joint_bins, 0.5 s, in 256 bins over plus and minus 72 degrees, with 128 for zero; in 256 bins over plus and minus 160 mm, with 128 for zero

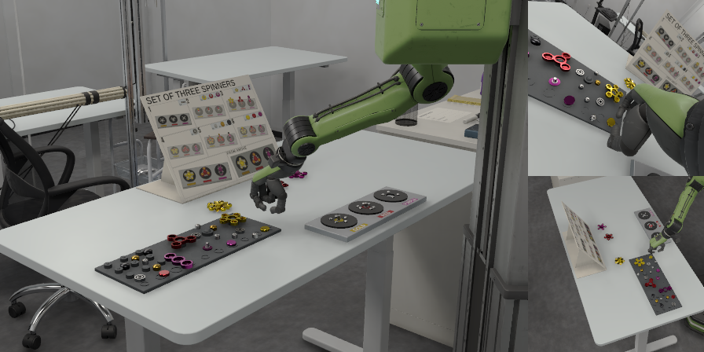R joints -26 36 95 -52 68, 301 -440 62, -7 1 -100, 67 -74 -5, 7, tips 17 31 106, 18 63 108, 7 43 74, -10 40 66. Torso joints 908. Camera 282 1114 668, 2 -95 -32, -100 -2 0

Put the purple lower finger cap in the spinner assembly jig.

154 108 113 140 58 18 128 128 128 128 128 128 128 128 128 128 128 128 128
